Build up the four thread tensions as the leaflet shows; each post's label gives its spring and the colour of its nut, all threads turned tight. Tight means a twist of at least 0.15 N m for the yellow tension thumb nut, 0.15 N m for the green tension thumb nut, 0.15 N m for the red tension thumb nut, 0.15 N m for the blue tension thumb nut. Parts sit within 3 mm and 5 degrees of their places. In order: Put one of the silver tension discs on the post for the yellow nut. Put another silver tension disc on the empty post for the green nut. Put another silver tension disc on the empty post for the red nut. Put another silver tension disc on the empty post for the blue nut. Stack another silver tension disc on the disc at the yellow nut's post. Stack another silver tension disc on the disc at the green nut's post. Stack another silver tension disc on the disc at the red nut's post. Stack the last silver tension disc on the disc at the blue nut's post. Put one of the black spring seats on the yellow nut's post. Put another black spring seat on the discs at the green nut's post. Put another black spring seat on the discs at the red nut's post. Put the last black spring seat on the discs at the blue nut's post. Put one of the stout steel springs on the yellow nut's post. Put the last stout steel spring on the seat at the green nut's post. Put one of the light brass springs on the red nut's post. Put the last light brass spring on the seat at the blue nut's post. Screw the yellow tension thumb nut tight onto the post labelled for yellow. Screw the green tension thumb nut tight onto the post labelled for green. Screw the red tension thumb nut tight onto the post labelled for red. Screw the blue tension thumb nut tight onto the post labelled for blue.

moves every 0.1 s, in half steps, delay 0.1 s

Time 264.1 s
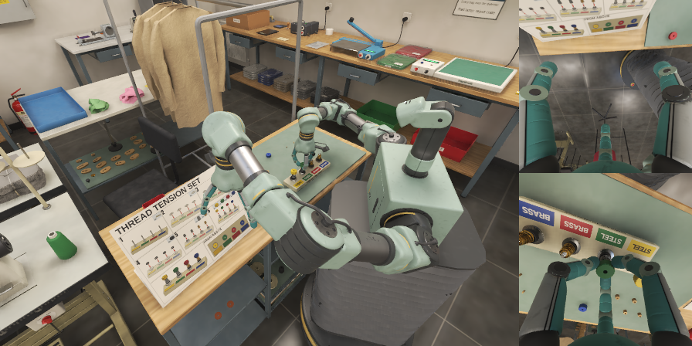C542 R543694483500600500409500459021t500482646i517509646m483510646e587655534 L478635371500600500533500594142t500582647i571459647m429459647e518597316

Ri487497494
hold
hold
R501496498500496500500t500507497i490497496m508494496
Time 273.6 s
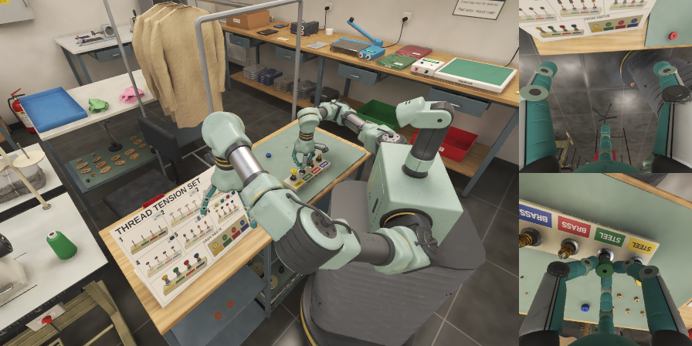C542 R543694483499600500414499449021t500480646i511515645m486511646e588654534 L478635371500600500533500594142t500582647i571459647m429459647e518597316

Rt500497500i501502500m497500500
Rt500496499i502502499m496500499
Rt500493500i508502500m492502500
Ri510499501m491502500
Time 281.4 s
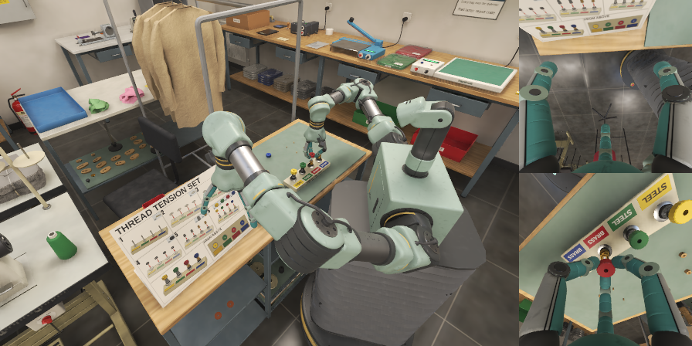C542 R555689495499600499405500531021t500482646i516509646m484509646e611632538 L478635371500600500533500594142t500582647i571459647m429459647e518598316

hold
R501500498
hold
hold
hold
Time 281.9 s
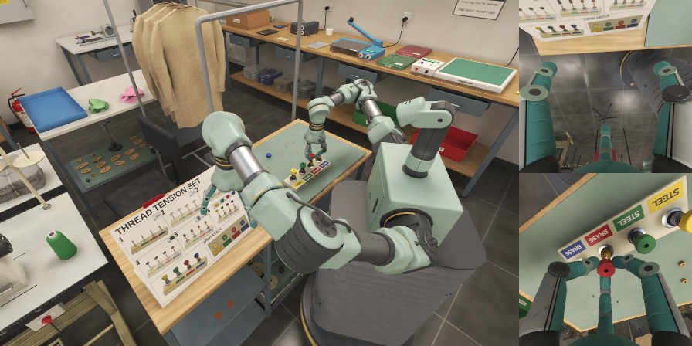C542 R555690495500600500403500526021t500482646i516509646m484509646e611633538 L478635371500600500533500594142t500582647i571459647m429459647e518598316

hold
R501498496
R500498494
hold
R501496496
hold
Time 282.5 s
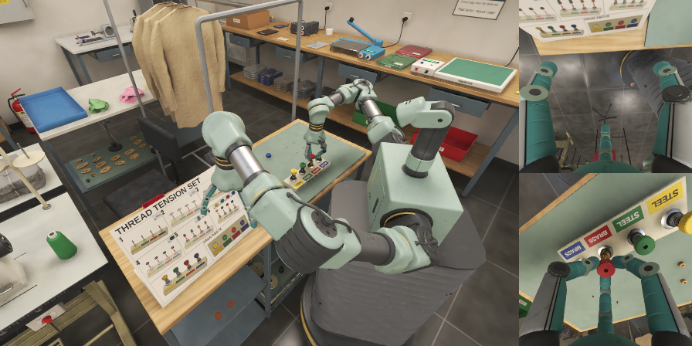C542 R555690495500600500403500526021t500482646i516509646m484509646e610632538 L478635371500600500533500594142t500582647i571459647m429459647e518598316

hold
R502498499
R502502499i487491492m513495494
R503504497
R503504497
R503504497
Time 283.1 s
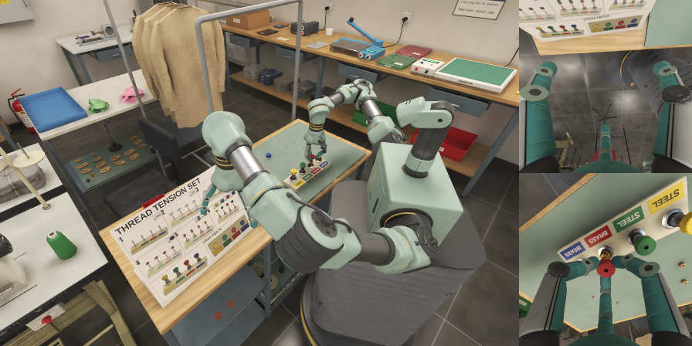C542 R555691495500600500403500526021t500482646i517509646m484510646e610633538 L478635371500600500533500594142t500582647i571459647m429459647e518598316

R502504499
R502504499
R502504499
R501504498
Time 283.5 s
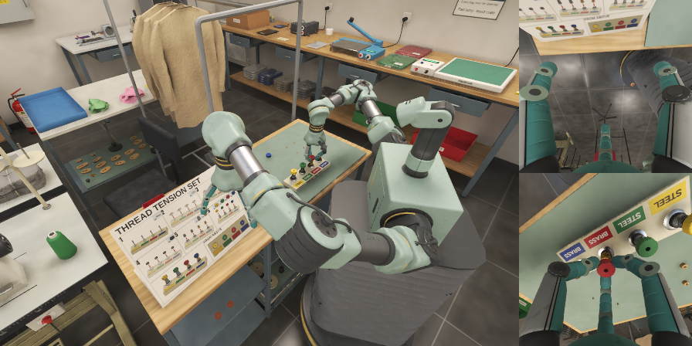C542 R555692495500600500403500526021t500482646i517509646m484510646e611633538 L478635371500600500533500594142t500582647i571459647m429459647e518598316

R501504498
Ri485492492m511494494
hold
hold
R502498499500544500500
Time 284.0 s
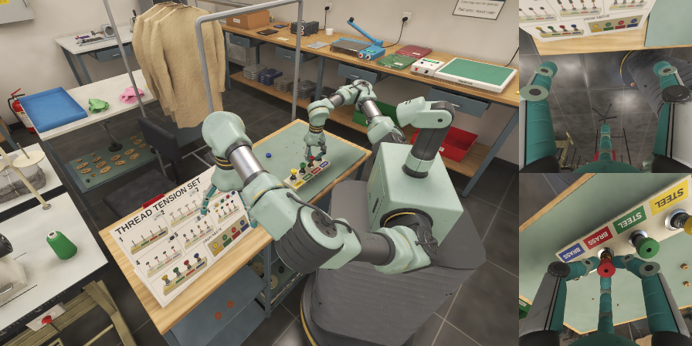C542 R555693495500600500403500526021t500482645i517509646m484510645e610633538 L478635371500600500533500594142t500582647i571459647m429459647e518598316

R501498498500590500500i487492493m511494495
R501498498500626500500
R501498498500638500500
R501498498499642502500e496502499
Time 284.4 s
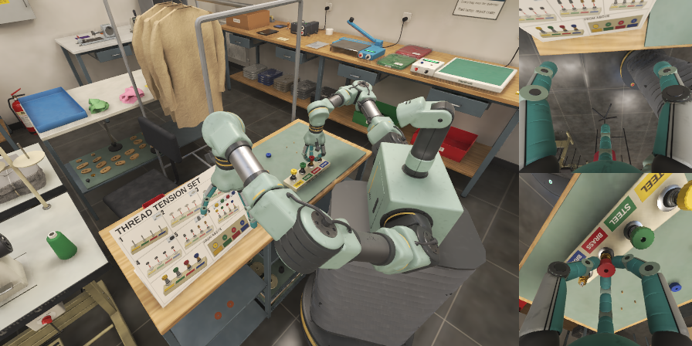C542 R555693495500600500425500566021t500482646i517509646m484510646e610635538 L478635371500600500533500594142t500582647i571459647m429459647e518598316

R501500498500644500500
R501498498500644500500
R500500500500644500500
R500498500500644500500
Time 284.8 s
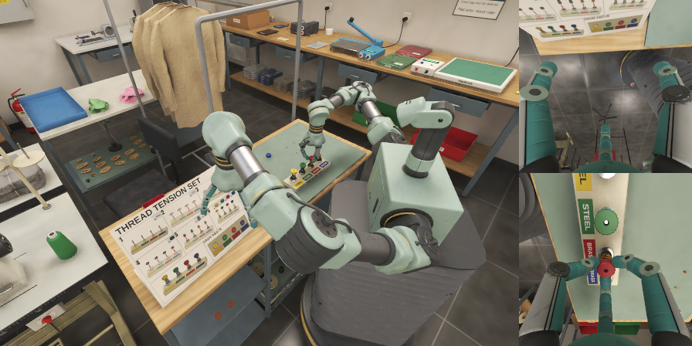C542 R555693494500600500495500600021t500482646i517509646m484509646e610635538 L478635371500600500533500594142t500582647i571459647m429459647e518598316

R500498500500644500500
R502500501500644500500t500509496i487494493m510495495
R502500501500644500500e494504498
R502498499500644500500
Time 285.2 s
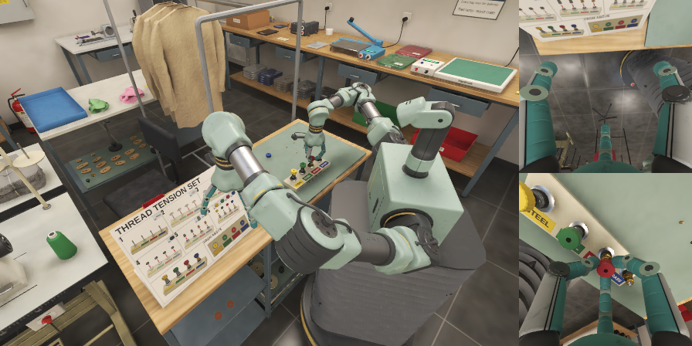C542 R555693494500600499569500573021t500481646i516509645m484509646e610637538 L478635371500600500533500594142t500582647i571459647m429459647e518598316

R502498499500644500500
R502498499500644500500
R502498499500644500500
R502498499500644500500
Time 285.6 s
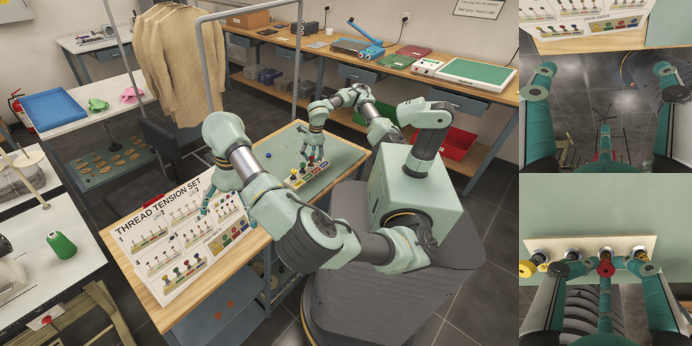C542 R555693494500600499600500501021t500482646i516509645m483509646e610638538 L478635371500600500533500594142t500582647i571459647m429459647e518598316

R502500499500644500500e492502498
R502498499500644500500
R502498499500642500500
R502498499498642499500
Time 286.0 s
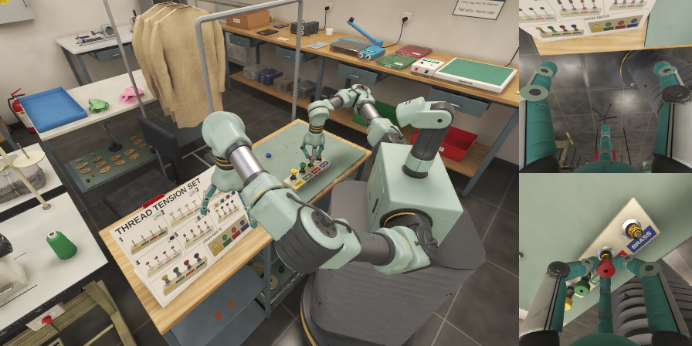C542 R555693495499600500570500429021t500482646i516509645m483509646e610639538 L478635371500600500533500594142t500582647i571459647m429459647e518598316

R502498499498644499500
R502498499498644499500
R503498497501644498500
R503498497501644498500e492500500
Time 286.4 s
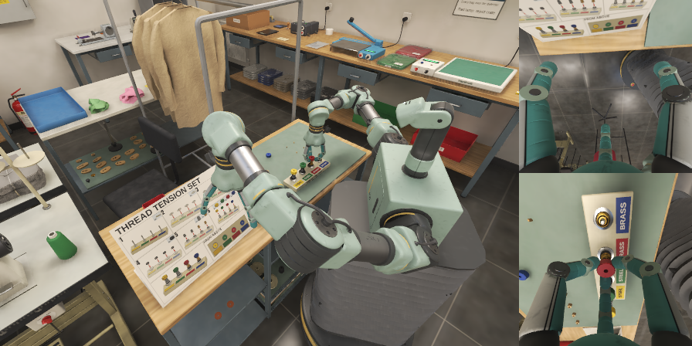C542 R555693495499600500498500400021t500482645i516510645m483509646e610641539 L478635371500600500533500594142t500582647i571459647m429459647e518598316

R503498497500644500500i488493494m511495495
R503498497500644500500
R503498497500636500500
R501498498500600500500
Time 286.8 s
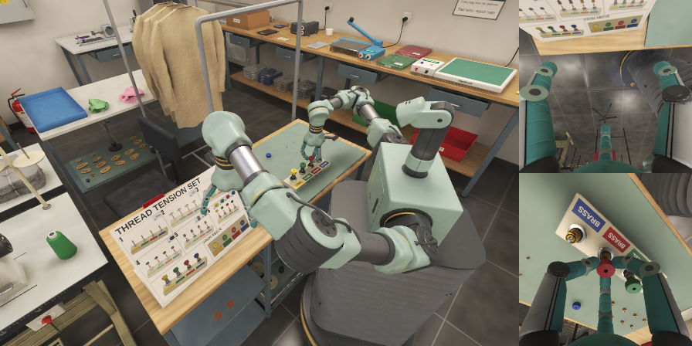C542 R555693495500600500427500432021t500482645i516510645m483509646e609641539 L478635371500600500533500594142t500582647i571459647m429459647e518598316

hold
R501498498
hold
hold
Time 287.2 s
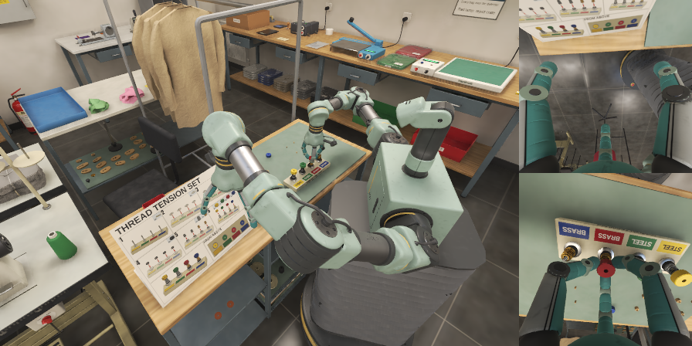C542 R555693495500600500408500460021t500482645i516509645m484509646e609642539 L478635371500600500533500594142t500582647i571459647m429459647e518598316

hold
R501498498500496500500t500505498i494496497m506498497
R501498498500486500500t500501500i499500500m501500500
R501498496500448500500t500498500i501501500m499501500
R501498496500406500500t500497500i502501500m498501500
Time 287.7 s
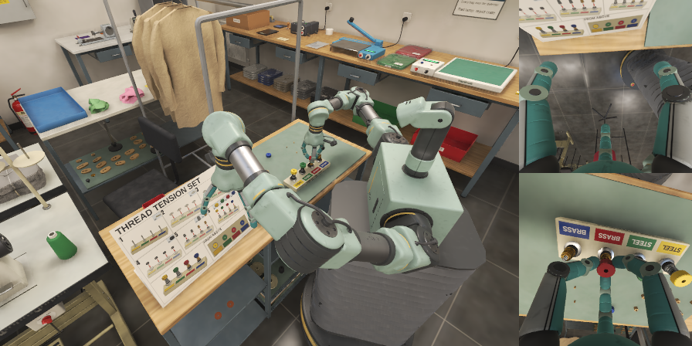C542 R555693495500600500412500453024t500481646i517511646m482509646e609642539 L478635371500600500533500594142t500582647i571459647m429459647e518598316

R501500496500374500500t500496500i503501500m497502500
R502498499500360500500
R502498499499356502500e502488499
R502496499500354500500t500498500i502501500m498502500
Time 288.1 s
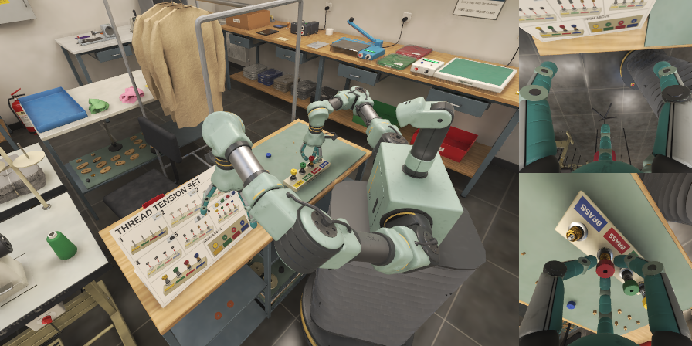C542 R555693495500600500466500406030t500477646i520511646m480511646e609641539 L478635371500600500533500594142t500582647i571459647m429459647e518598316

R502498499500354500500
R501498498500354500500t500498501i502501501
R501498498500354500500m499501501
R501496498501354502500
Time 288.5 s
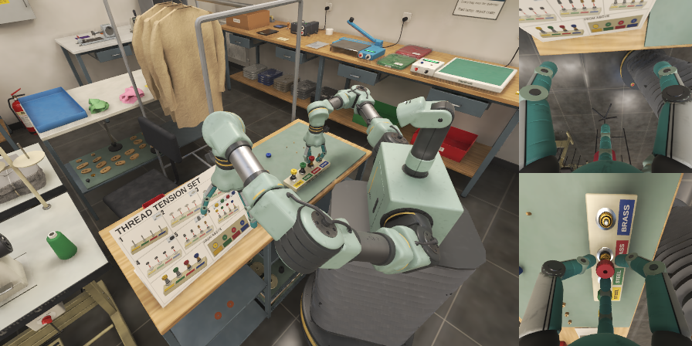C542 R555693495500600499545499411034t500475647i522513647m478513646e609640538 L478635371500600500533500594142t500582647i571459647m429459647e518597316

R502496499501354502500
R502496499502354501500e498490499
R502498499500354500500
R501496498500354500500
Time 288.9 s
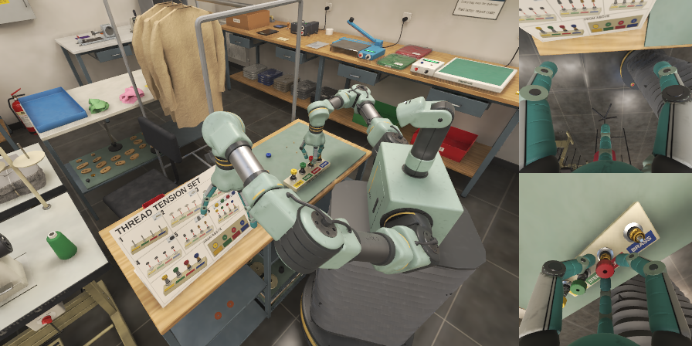C542 R555693495500600500596500472035t500474647i522513647m478513647e610638538 L478635371500600500533500594142t500582647i571459647m429459647e518598316

R501498498500354500500
R502498499500354500500e495488496
R503498497502354501500
R503496497500354500500
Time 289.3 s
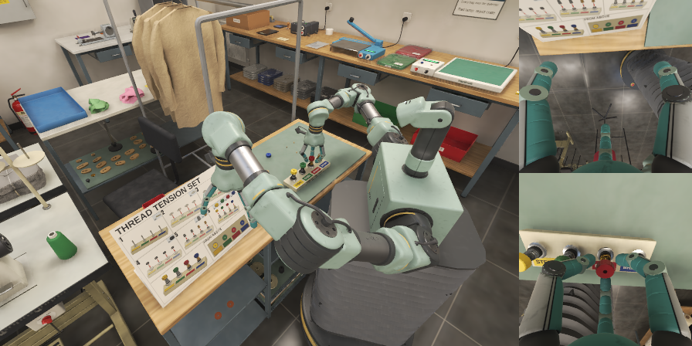C542 R555693495500600500586500550035t500474647i522513647m478513647e610637538 L478635371500600500533500594142t500582647i571459647m429459647e518598316

R501496496500354500500
R501498498500354500500
R501498498500354500500
R502498499499354502500e501490498
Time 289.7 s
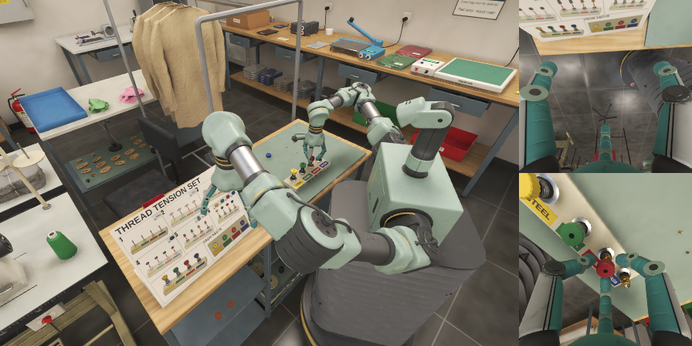C542 R555693495500600500523500597035t500474647i522513647m478513647e610636538 L478635371500600500533500594142t500582647i571459647m429459647e518598316

R502496499500354500500
R502496499500354500500
R502496499500354500500
R501498498500354500500
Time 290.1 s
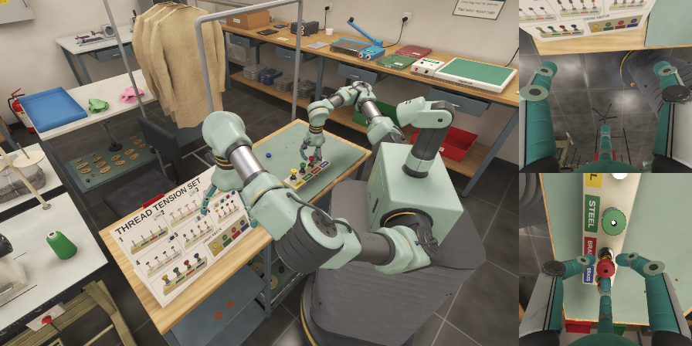C542 R555693495500600500444500583035t500474647i522513647m478513647e610635538 L478635371500600500533500594142t500582647i571459647m429459647e518597316

R501498498500354500500
R501498498500362500500t500505500i496498500m504497500e496490499
R501496498499402502500t500506500i495497500m505497500
R502496499499456502500t500506500i495497500m505497500
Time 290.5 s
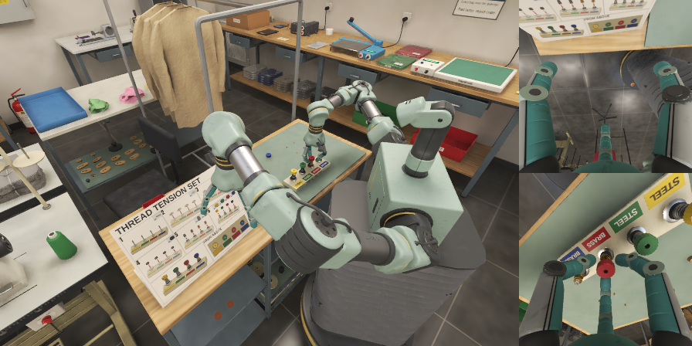C542 R555693495500600500403500522029t500478647i520511647m480512647e610634538 L478635371500600500533500594142t500582647i571459647m429459647e518598316

R502498499500530500500t500502499i498499499m502499499
R502498499500588500500t500505498i494497497m506497497
R501498498500626500500t500508497i490494495m510494495
R501496498500642500500t500509496i488493494m511493494e496504501
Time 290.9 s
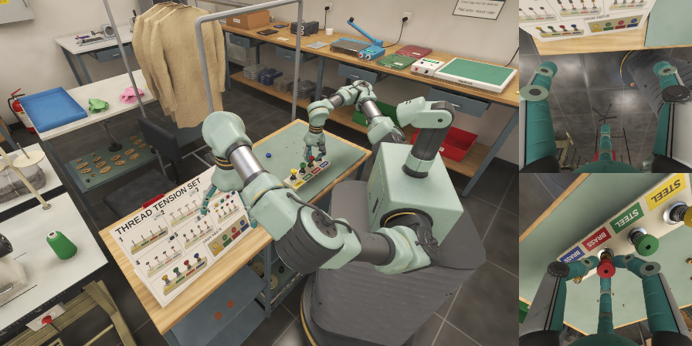C542 R555693495500600499414500551023t500481646i517509646m483510646e611635538 L478635371500600500533500594142t500582647i571459647m429459647e518598316

R501496498500646500500t500509496
R501496498500648500500i487494494m511494495
R501496498500648500500t500510496m511494495
R501496498500648500500
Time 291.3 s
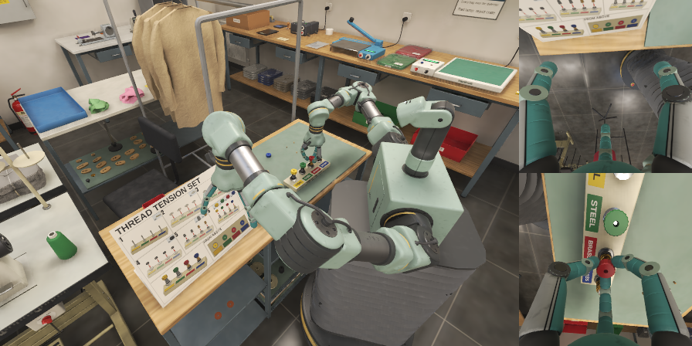C542 R555693494500600499479500598021t500481646i517509646m484509646e610636538 L478635371500600500533500594142t500582647i571459647m429459647e518597316

R501496498500648500500e496504501
R501496498500648500500
R502496499500648500500
R502496499500648500500
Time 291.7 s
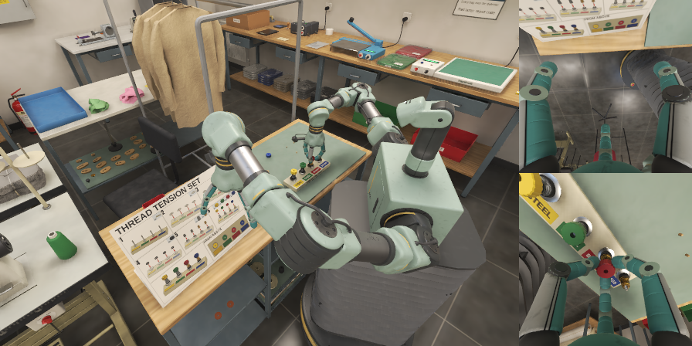C542 R555693494500600499557501582021t500482646i517509646m484509646e610637538 L478635371500600500533500594142t500582647i571459647m429459647e518597316

R502496501500648500500
R502496501500648500500e494500498
R502496499500648500500
R502496499500648500500
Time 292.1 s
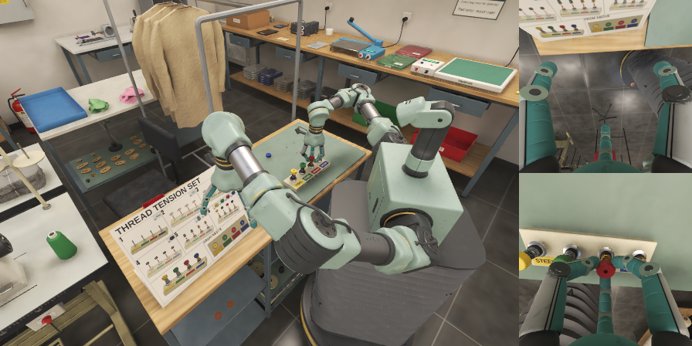C542 R555693494499600500599501514021t500481646i516509646m483509646e610638538 L478635371500600500533500594142t500582647i571459647m429459647e518597316

R502496499500648500500
R502496499498650499500
R502496499498650499500
R502496499500648500500
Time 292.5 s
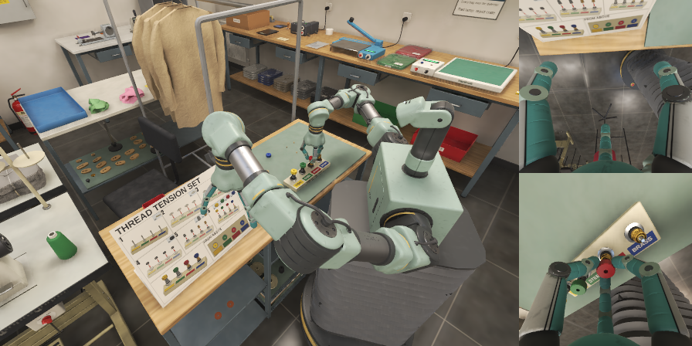C542 R555693495499600500577500436021t500482646i516509646m483509646e610639538 L478635371500600500533500594142t500582647i571459647m429459647e518597316

R502496499501648498500e492502500
R503496497501648498500
R503496497500648500500
R503496497500648500500t500510495i488492494m512494494
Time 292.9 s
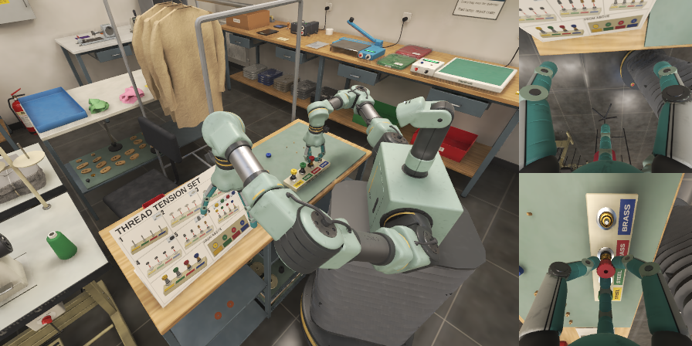C542 R555693495500600500505500400021t500482646i516510646m483509646e609640538 L478635371500600500533500594142t500582647i571459647m429459647e518597316

R503496497500648500500
R503496497500648500500e496506501
R503496497500648500500
R503496497500640500500
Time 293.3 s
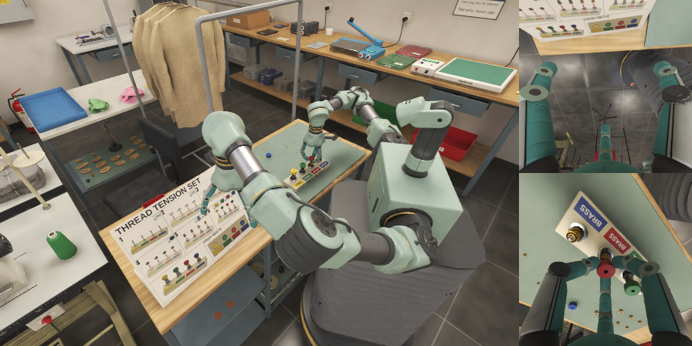C542 R555693495500600500430500429021t500482646i517509646m484509646e609641539 L478635371500600500533500594142t500582647i571459647m429459647e518598316

R501496496500602500500
R501496498500558500500
hold
hold
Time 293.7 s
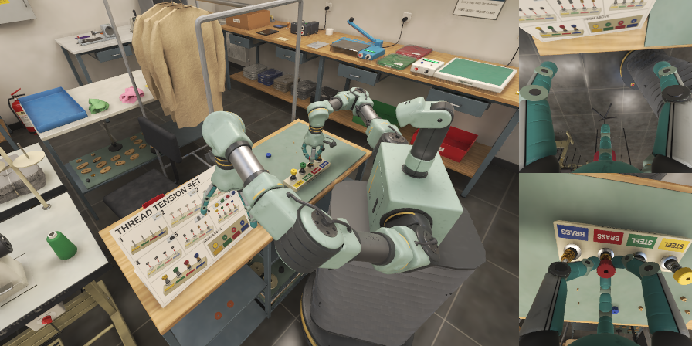C542 R555693495500600500406500466021t500482646i517509646m484509646e609642539 L478635371500600500533500594142t500582647i571459647m429459647e518598316

hold
hold
R501496496499496502500t500505498i493496497m506497497
R501496496499486502500t500501500i499500500m500500501
R503496497500448500500t500499500i501501500m499501500
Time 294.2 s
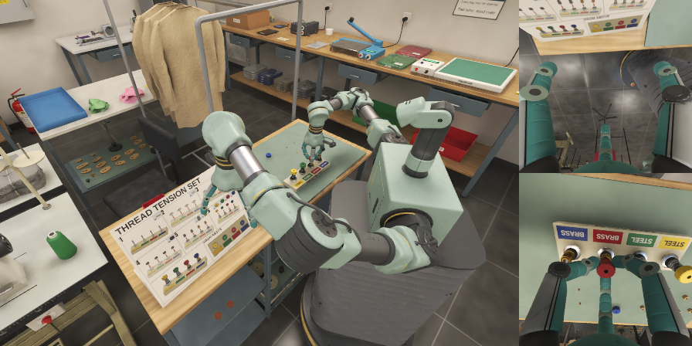C542 R555693495500600500407500464022t500481646i517509646m483509646e609642539 L478635371500600500533500594142t500582647i571459647m429459647e518598316

R503496497500406500500t500498500i503501500m498502500e500490500
R501498498500372500500t500496499i504501499m497502499
R501496498500358500500t500495500i504502500m497503500
R501498498502354501500m497502500
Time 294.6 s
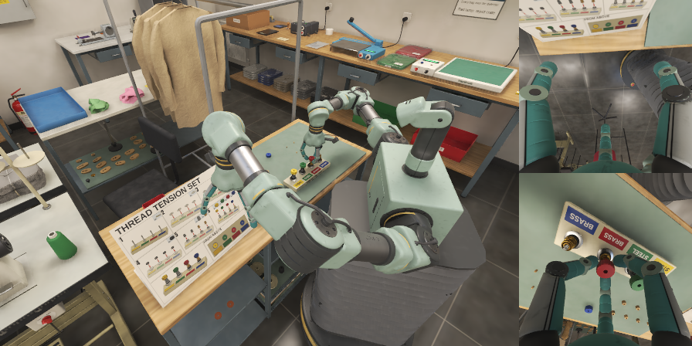C542 R555693495500600499443499418030t500477646i521511646m480511646e609641539 L478635371500600500533500594142t500582647i571459647m429459647e518597316

R502498499502354501500t500497500
R501498498502354501500t500498500
R502496499500352500500e500490500
R502496499500352500500
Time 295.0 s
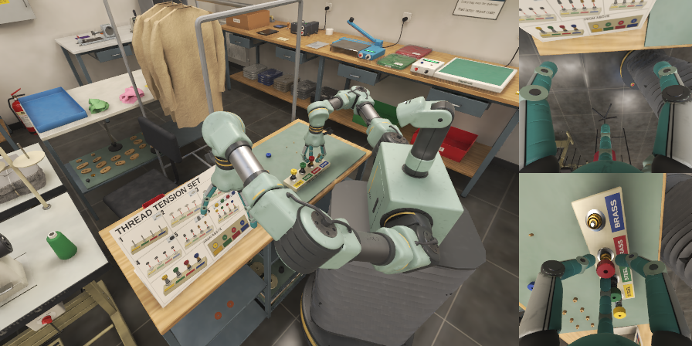C542 R555693495500600500520500402035t500474646i522512646m478513646e609640538 L478635371500600500533500594142t500582647i571459647m429459647e518597316

R501496498500352500500
R503498497500354500500
R501498496500354500500
R501498498500352500500e498488499
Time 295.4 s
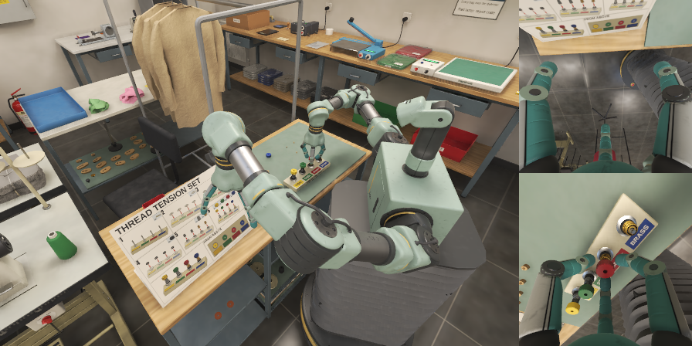C542 R555693495500600500586500448035t500474646i522512646m478513646e610639538 L478635371500600500533500594142t500582647i571459647m429459647e518597316

R501496498501352502500
R502496499501352502500
R502496499500352500500
R502498499500352500500
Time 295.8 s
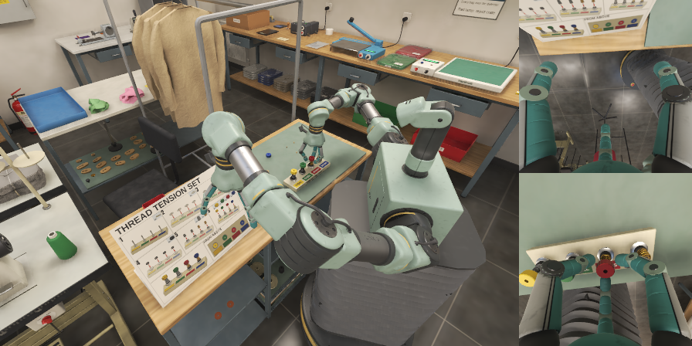C542 R555693495500600500596500528035t500474646i522512646m478513646e610638538 L478635371500600500533500594142t500582647i571459647m429459647e518598316

R501498498500354500500
R501498498500354500500e498488499
R502498499500354500500
R501496498502352501500
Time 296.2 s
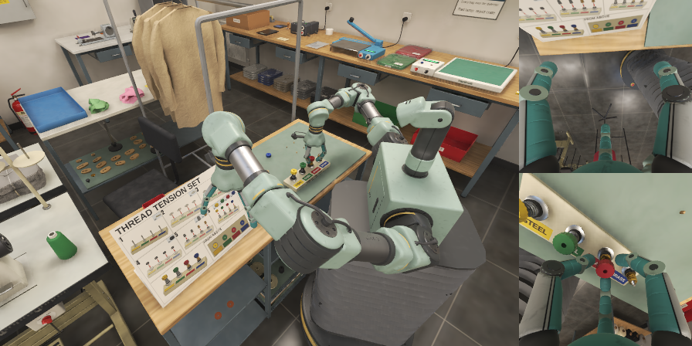C542 R555693495500600500545500589035t500474646i522512646m478513646e610636538 L478635371500600500533500594142t500582647i571459647m429459647e518597316

R501496498502352501500
R501496496500352500500
R502496499500352500500
R502498499500352500500
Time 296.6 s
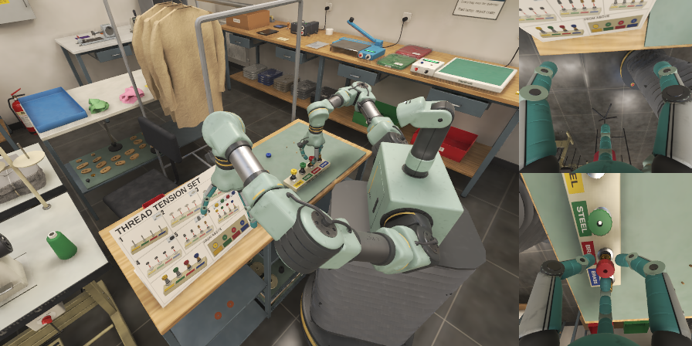C542 R555693495500600500465500594035t500474646i522512646m478513646e610635538 L478635371500600500533500594142t500582647i571459647m429459647e518597316

R502498499500354500500e499486498
R502498499500354500500
R501496498500362500500t500503500i497498500m503498500
R501496498500400500500t500504500i496498500m504498500
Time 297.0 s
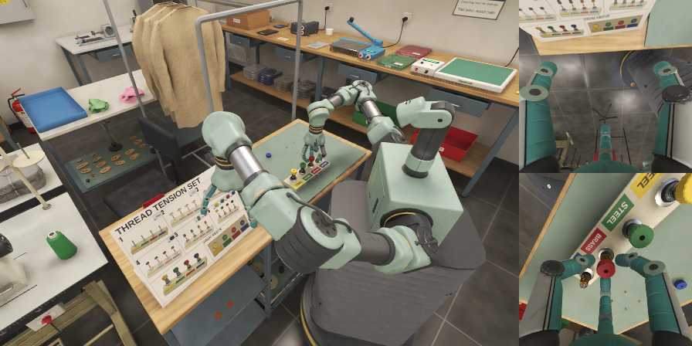C542 R555693495500600500408500539034t500474646i522512646m478513646e610634538 L478635371500600500533500594142t500582647i571459647m429459647e518598316

R501498498500454500500i496498500
R502498499500528500500t500504500i496498500m504498500
R502498499500588500500t500504500i497498500m504498500
R502498499500626500500t500499500i499500500m500499500
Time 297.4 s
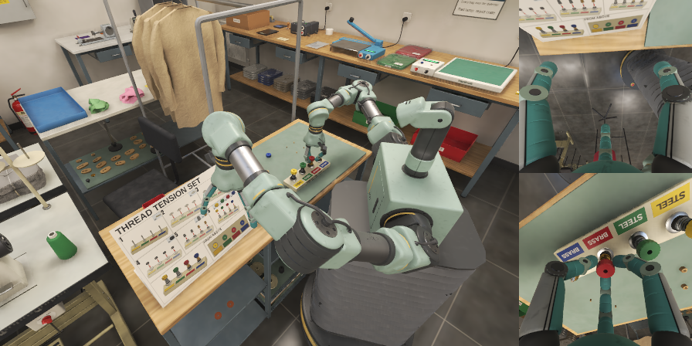C542 R555693495500600500407500536025t500479646i518510647m482511647e610634538 L478635371500600500533500594142t500582647i571459647m429459647e518598316

R502498499500642500500t500502499i495498498m504497498
R501498498500646500500t500506497i489495495m508495496e498502501
R502496499500648500500t500510496i485493492m513493493
R503496497500648500500
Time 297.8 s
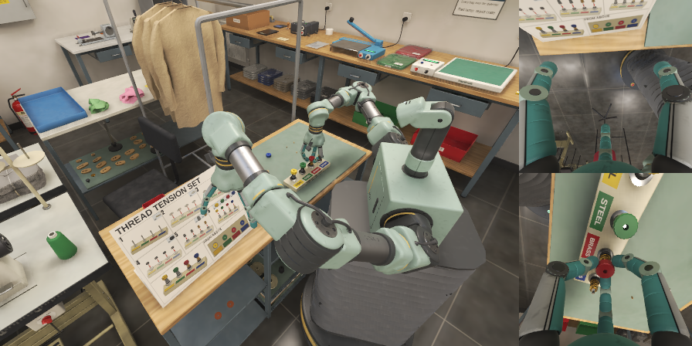C542 R555694495500600500460500592022t500480646i517509646m484509646e610635538 L478635371500600500533500594142t500582647i571459647m429459647e518598316

R503496497500648500500m511493494
R503496497500648500500
R502496499500648500500
R502496499500648500500
